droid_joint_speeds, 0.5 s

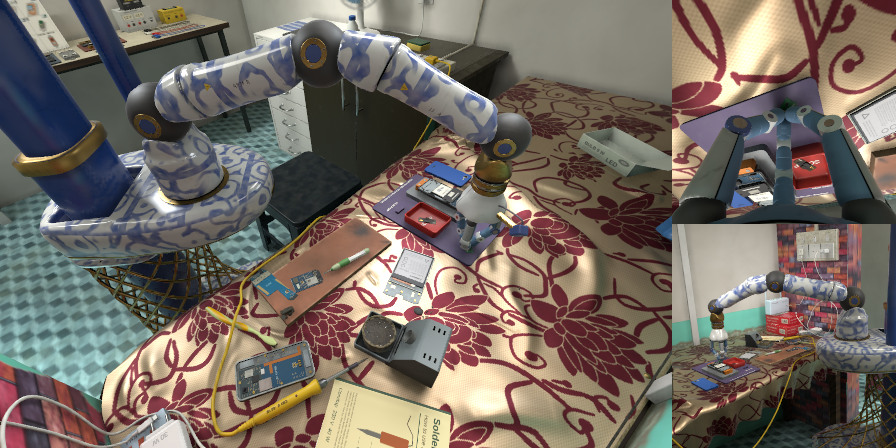R joints 6 69 -21 50 23 63 166, 671 -163 24, 2 0 -100, -98 19 -2, 3, tips 0 -8 147, 9 5 147, -9 5 147. Torso joints 455. Base. Camera 385 -590 541, 0 71 -71, 100 -6 -6

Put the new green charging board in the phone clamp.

[0.01, -0.09, 0.03, 0.00, -0.06, 0.08, -0.23, 1.00, 0.000, 0.000, 0.000, 0.000, 0.000, 0.000, 0.000, 0.000, 0.000, 0.000, 0.000, 0.000, 0.000]
